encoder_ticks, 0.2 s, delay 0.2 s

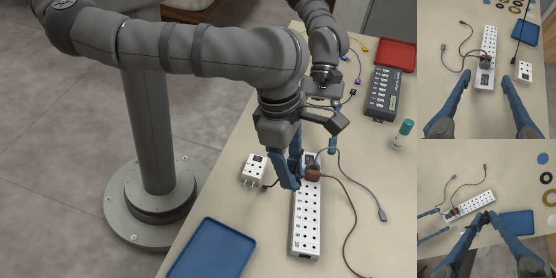R joints 87 5 -81 49 -128 95 -16, 722 7 205, 21 16 -96, 52 -85 -3, 12. L joints 25 44 -33 106 -140 64 -26, 598 195 69, 53 -49 -69, -67 -74 0, 78. Camera 1015 -341 762, -59 35 -73, 50 86 0
3039,2103,1127,2607,589,3128,1866,12,2334,2551,1673,3249,453,2781,1748,78

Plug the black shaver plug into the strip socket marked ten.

3048,2086,1121,2571,584,3123,1855,0,2334,2544,1669,3237,447,2774,1747,78
